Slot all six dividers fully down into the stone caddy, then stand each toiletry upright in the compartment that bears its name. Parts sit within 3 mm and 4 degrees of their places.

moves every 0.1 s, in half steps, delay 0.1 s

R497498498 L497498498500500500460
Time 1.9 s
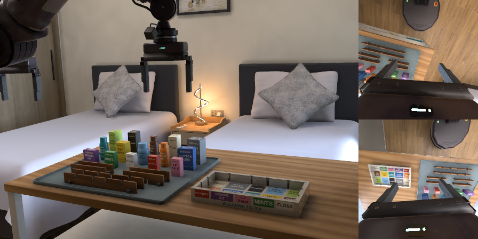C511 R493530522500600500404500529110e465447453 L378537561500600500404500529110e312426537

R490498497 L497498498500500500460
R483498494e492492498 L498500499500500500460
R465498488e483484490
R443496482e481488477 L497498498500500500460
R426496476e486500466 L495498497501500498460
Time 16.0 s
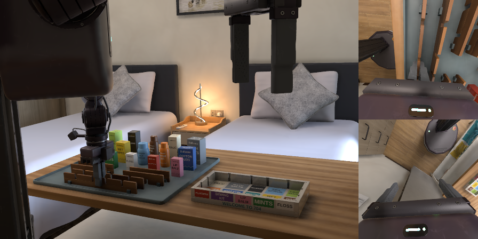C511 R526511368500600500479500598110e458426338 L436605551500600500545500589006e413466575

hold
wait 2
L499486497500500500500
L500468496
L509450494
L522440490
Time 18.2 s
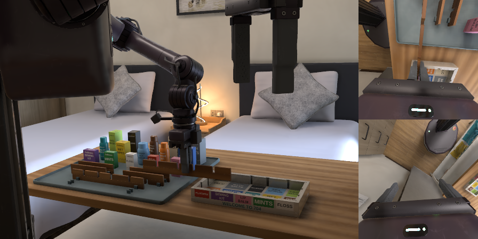C511 R526511367500600500479500598110e458426338 L507589528501600499545500589005e458490576

L597496467
L596498469
L594498468499500497500
L583500471e567504454
L570500477
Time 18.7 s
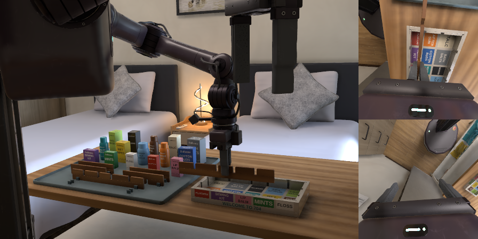C511 R526511367500600500479500598110e457426338 L534589519502600499545500590005e480495565

L551504484
L532512489
L514516497
L502518501
hold
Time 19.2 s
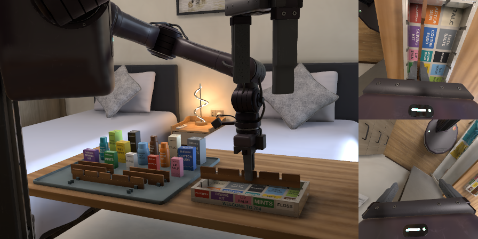C511 R526511367500600500479500598110e457426338 L547592514503600499545500590005e490497557

hold
hold
L497500501
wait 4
L497498501
hold
L496498502
hold
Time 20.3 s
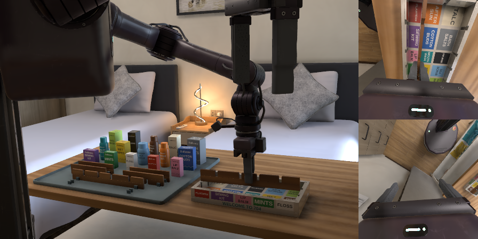C511 R526511367500600500479500598110e457426338 L547593514503600499545500589005e490497557

hold
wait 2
L498502503
L498506503
L496508502
L497506501
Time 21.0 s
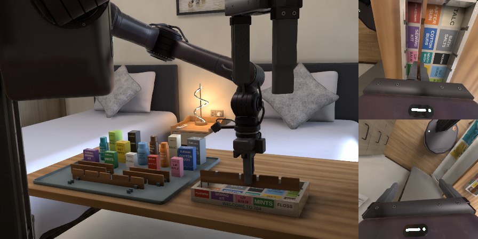C511 R526511367500600500479500598110e457426338 L547594515503600499545500589005e490498557

L496504502
L493502503
L493502503
L496504502502500501500
L496506502502500504500
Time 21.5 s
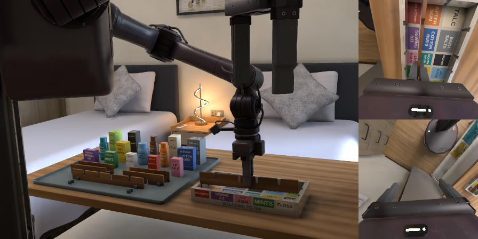C511 R526511367500600500479500598110e457426338 L546595515503600499544500590005e489498557

L497508501
L497510501
L499510502500500500500
L499510502501500503500
L497510501
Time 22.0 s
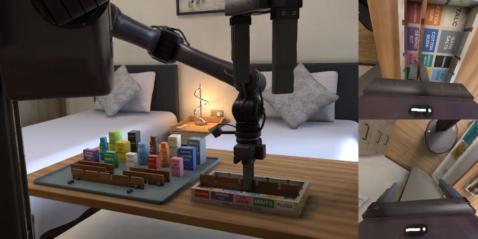C511 R526511367500600500479500598110e457426338 L546598515500600500544500590005e491499554

L497510501
L497510501
L497508501
L499508502
L499508502
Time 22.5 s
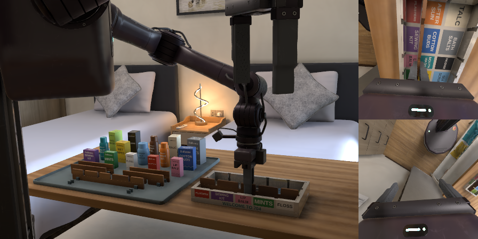C511 R526511367500600500479500598110e457426338 L546601515499600500544500590005e492501553

L497506501
L497506501
hold
L497502501
hold
hold
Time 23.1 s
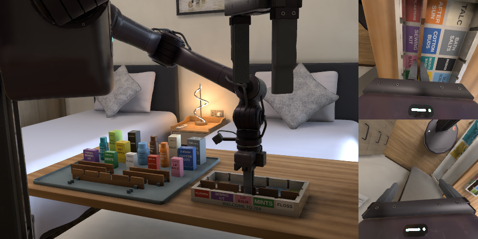C511 R526511367500600500479500598110e457426338 L547603515500600500545500590005e492501553

L497500501500500500519
hold
hold
hold
hold
hold
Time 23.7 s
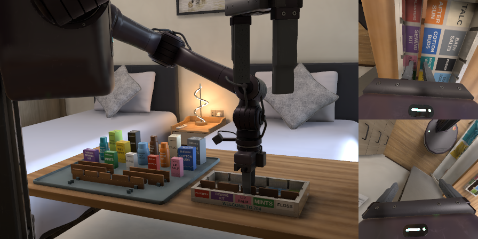C511 R526511367500600500479500598110e457426338 L546603515500600500544500590024e492502553

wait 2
L497484501
L497470501
L499458502
L495454504
L479464508
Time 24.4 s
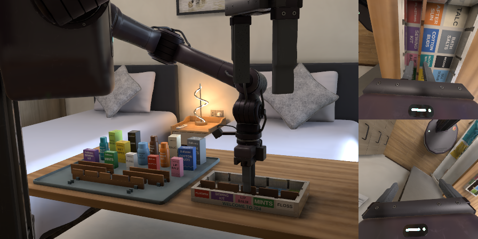C511 R526511367500600500479500598110e457426338 L546596515500600500544500590024e491498555

L459478517e475484529
L434490528e458482542
L414496537e438488552
L402498542
L402498542
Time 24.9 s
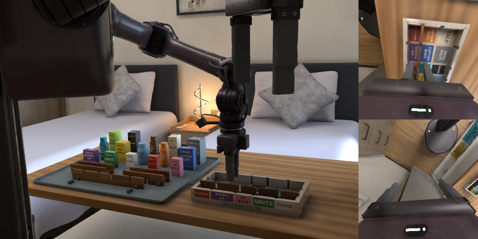C511 R526511367500600500479500598110e457426338 L531592522500600500545500590024e476494568

L405500541
L404502540
R498500499 L404500540
L404498540
L404498540
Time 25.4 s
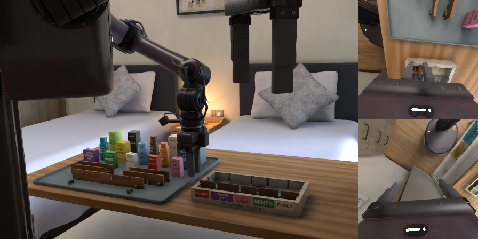C511 R526511367500600500479500598110e457426338 L507592532500600500545500590024e457490577

L405500541
L404500540
L404498540
L404500540
L405500538
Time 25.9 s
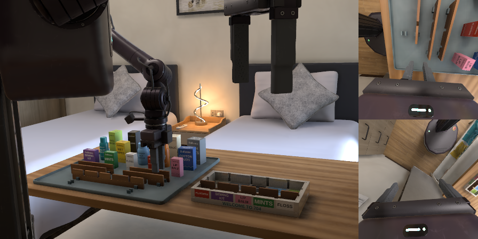C511 R526511367500600500479500598110e458426338 L478591545500600500545500590024e426476579

L405498538
L405498541e426446472
L406500539
L410500537
L419500533
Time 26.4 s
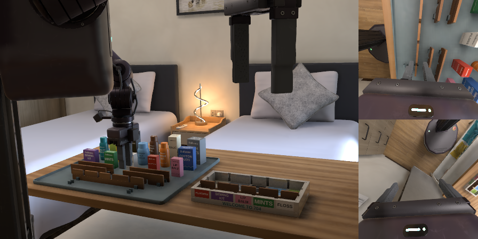C511 R526511367500600500479500598110e458426338 L452592556500600500545500590024e407461571

L435502526
L454508519
L469510512
L484508507
L495502501
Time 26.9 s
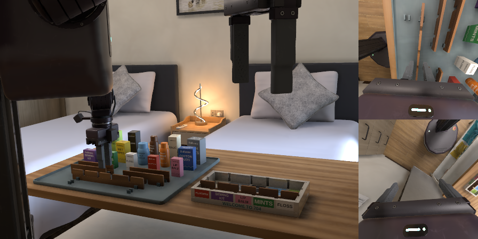C511 R526511367500600500479500598110e458426338 L438593562500600500545500590024e405456569

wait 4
L499500497
hold
hold
hold
L499508497
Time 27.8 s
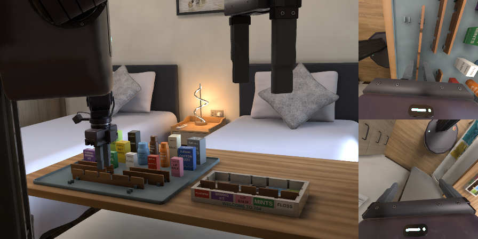C511 R526511368500600500479500598110e458426338 L438593562500600500545500590024e405456569

L499520497
L498532499
L499540502
L498534499
L498524499501500498476
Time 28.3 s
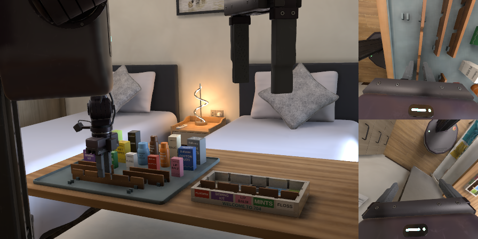C511 R526511368500600500479500598110e458426338 L438601561500600500545500589024e409461572

L498514499
L498508499
hold
hold
hold
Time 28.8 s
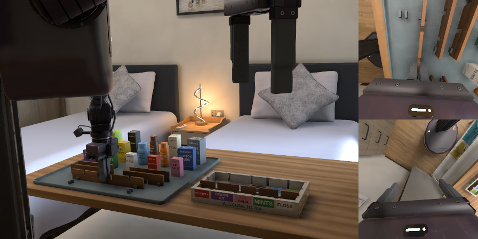C511 R526511367500600500479500598110e458426338 L438604562500600500545499590005e412465574

hold
hold
L499484497
L499466497e474478485
L505448496e459464475
L513434494500504500500
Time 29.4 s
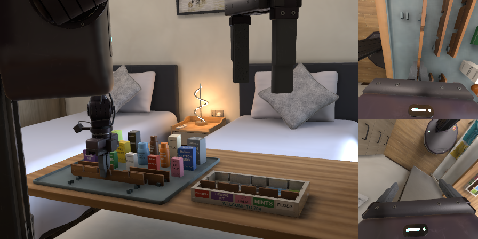C511 R526511368500600500479500598110e458426338 L439598561501600501544499590005e407460571

L525438489500516500500
L533452487500528500500
L541466487500534500500
L543476486498536499500
L544482485498536499500
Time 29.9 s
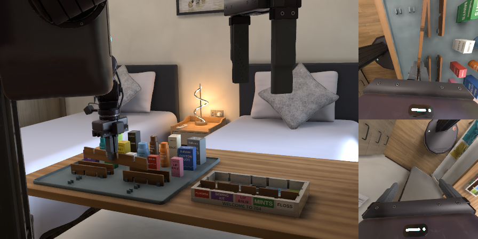C511 R526511367500600500479500598110e458425338 L449585558501600500566499575005e404455568

L544488485500536500500
L543492486500536500500
L542494485500536500500
L543494484500536500500
L544496485500536500500
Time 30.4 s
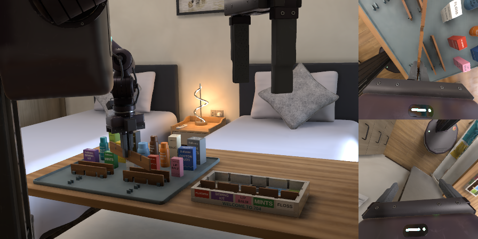C511 R526511368500600500479500598110e458426338 L460583555501600499586500551005e409459572

L543498486498536499500
L543498486498536499500
L542498485501536498500
L542498485501536498500
L543498484500536500500
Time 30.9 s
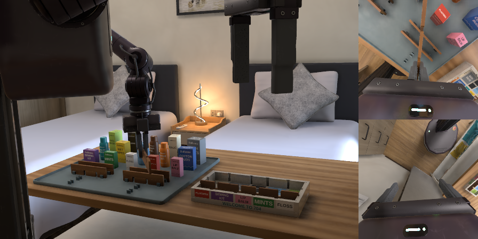C511 R526511368500600500479500598110e458426338 L474583551501600499599499515005e419468577

L543498484500536500500
L543498486500536500500
L543496486500536500500
L542496485500536500500
L542498485500536500500
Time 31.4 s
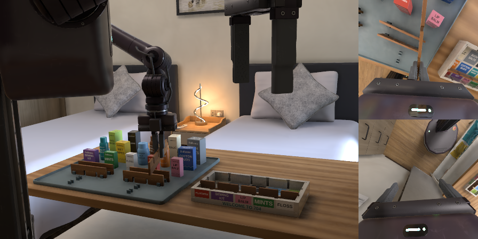C511 R526511368500600500479500598110e458426338 L486582547500600498598500480005e430477579

L542498485500536500500
L543498484498536499500
L544498485498536499500
L543498486500536500500
L542496485500536500500e549518497
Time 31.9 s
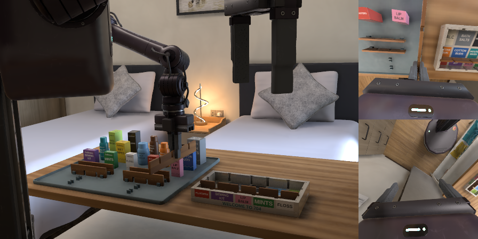C511 R526511367500600500479500598110e458426338 L497582543499600497587499450005e439483580

L542496485500536500500e549512497
L543498486501536498500
L542498485500536500500
L542496485500536500500
L542498485500536500500
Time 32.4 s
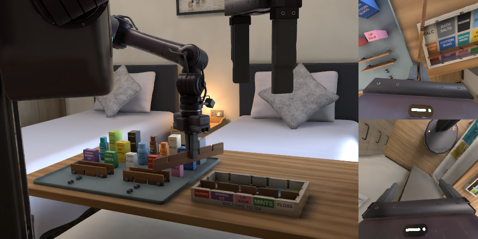C511 R526511367500600500479500598110e457426338 L511582539498600498561499421005e454488578

L543498486500536500500
L543496486500534500500
L542498485500536500500e548498487
L541498487500536500500e549492485
L543496486501536498500e550486483
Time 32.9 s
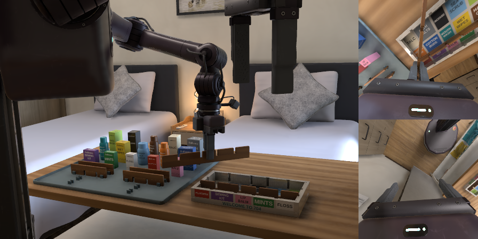C511 R526511367500600500479500598110e457426338 L522582535497600498534499406005e464490575

L542496485500536500500e548486482
L543496486500536500500
L543498486500536500500
L541498487500536500500
L541498487498536499500
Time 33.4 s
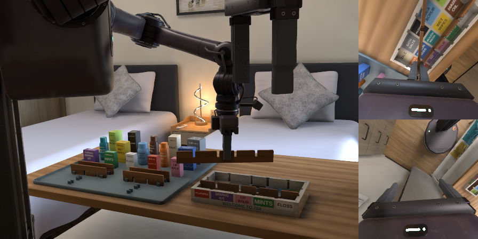C511 R526511367500600500479500598110e457426338 L536581531496600500496499400005e479488568

L542498488498536499500
L541500487501534498500
L539506486501534498500
L535510488500532500500
L528514491500524500500
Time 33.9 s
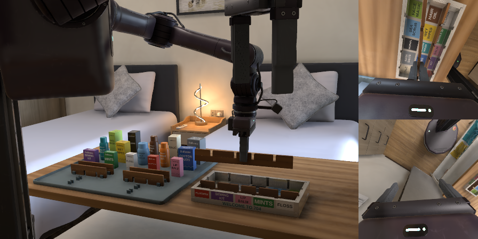C511 R526511367500600500479500598110e457426338 L546582528497600500466499406005e487488562

L522520495500516500500
L514530497500510500500
L509538496
L504534498
L499524502
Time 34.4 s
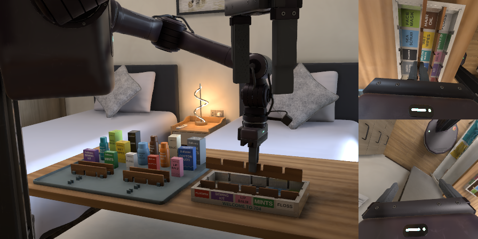C511 R526511367500600500479500598110e457426338 L552590526496600501456499410005e493491556

L497510501
L497502501
hold
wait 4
L496498502
hold
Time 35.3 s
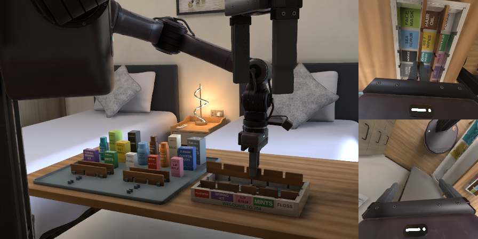C511 R526511367500600500479500598110e457426338 L552593526496600501456499410005e494492555

L496498502
hold
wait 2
L498502499
L498506499
L497510501
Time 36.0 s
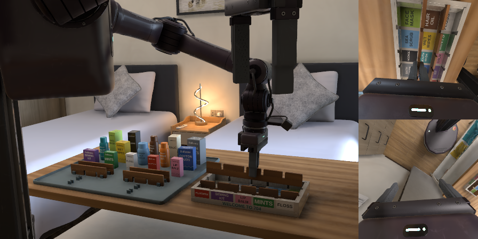C511 R526511367500600500479500598110e457426338 L552593526496600501456499410005e494493555

L497510501
L498506499
L501502498
hold
L500502500
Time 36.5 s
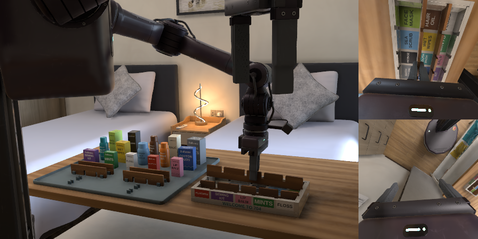C511 R526511367500600500479500598110e457426338 L552595526496600501456499410005e494494554

L500504500499500497500
L498506499498500496500
L497508501498500496500
L497510501
L497510501
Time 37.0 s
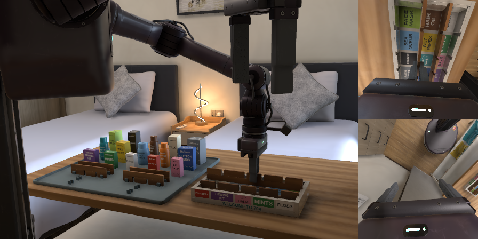C511 R526511367500600500479500598110e457426338 L552598526499600499456499410005e493495554

L497510501499500497500
L497508501
L497508501500500500500
L497510501
L497510501
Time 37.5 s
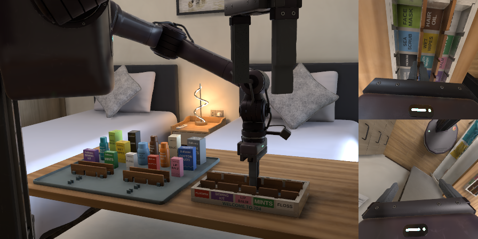C511 R526511367500600500479500598110e457426338 L552601526499600499456499410005e493496554

L497508501
L496508500
L496506500
L497504501
hold
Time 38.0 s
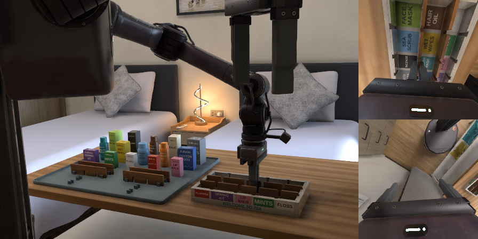C511 R526511367500600500479500598110e457426338 L552602526499600499456499410005e493497553

hold
hold
L497502501500500500519
hold
hold
hold
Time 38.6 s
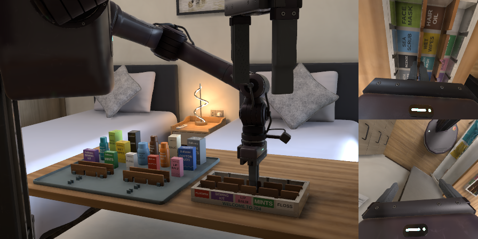C511 R526511367500600500479500598110e457426338 L552602526499600500456499410012e493497553

hold
hold
hold
hold
L497482501
L497466501
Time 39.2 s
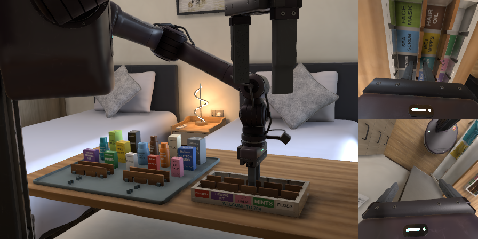C511 R526511367500600500479500598110e457426338 L552602526499600500456499410024e493497554

L496450502
L490442505
L467450513
L437470523
L415488533e437482553
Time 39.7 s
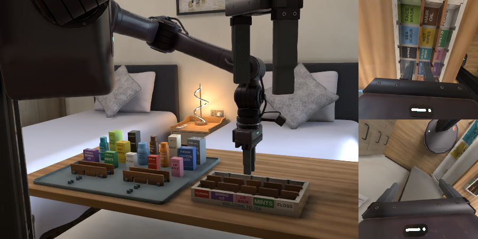C511 R526511367500600500479500598110e457426338 L545589529499600500456500410024e486491562

L402500539
L395504542
L395504539
L397504539
L397504539
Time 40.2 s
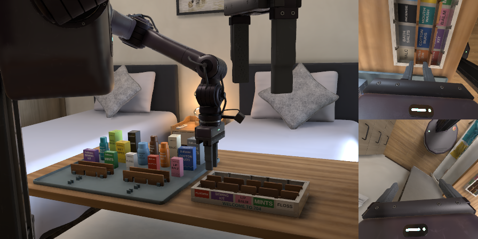C511 R526511367500600500479500598110e457426338 L517590540500600500456500410024e462487576

L395504539500500500500
L396502540
L397504539
L401504536
L412504533501500498500
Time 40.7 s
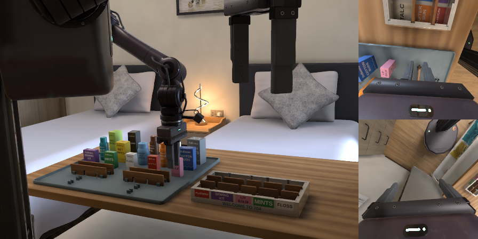C511 R526511368500600500479500598110e458426338 L489591551500600500456500410024e435479580

L428506527
L446510519
L467512513
L482508506
hold
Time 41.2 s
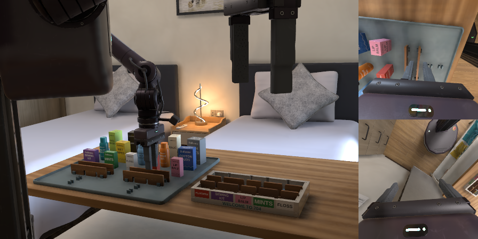C511 R526511367500600500479500598110e458425338 L476594556501600500456500410024e424475578

hold
hold
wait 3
L499498497
hold
hold
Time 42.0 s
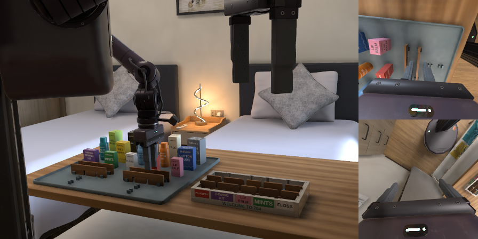C511 R526511367500600500479500598110e458426338 L476594555501600500456500410024e424475578

L498500499
hold
L498504499
L498512499
L498526499500502500500
L498538499
L500538500
